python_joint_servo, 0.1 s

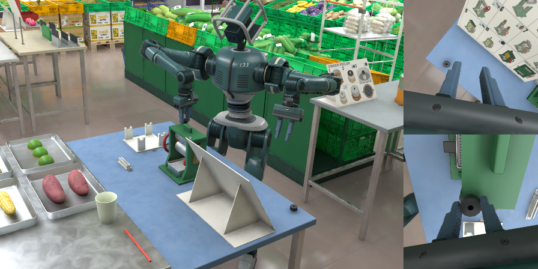R joints 113 30 -111 106 -73 76 -5, 425 -102 1082, 0 -1 -100, 97 -25 0, 30. L joints 106 65 -94 85 -92 77 18, 565 415 1165, 43 -1 -90, -4 -100 -1, 31. Torso joints 480. Base. Camera 2138 851 1861, -82 -41 -40, -46 89 3
right.servo_j([1.970, 0.527, -1.943, 1.854, -1.280, 1.333, -0.089])
right.gripper.move(0.030)
left.servo_j([1.846, 1.135, -1.642, 1.484, -1.613, 1.338, 0.313])
left.gripper.move(0.031)
torso.move(0.480)
base.move(0.000, 0.000, 0.000)

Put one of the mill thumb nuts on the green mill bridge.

right.servo_j([2.001, 0.508, -1.986, 1.851, -1.256, 1.296, 0.386])
right.gripper.move(0.000)
left.servo_j([1.846, 1.134, -1.641, 1.479, -1.611, 1.338, 0.310])
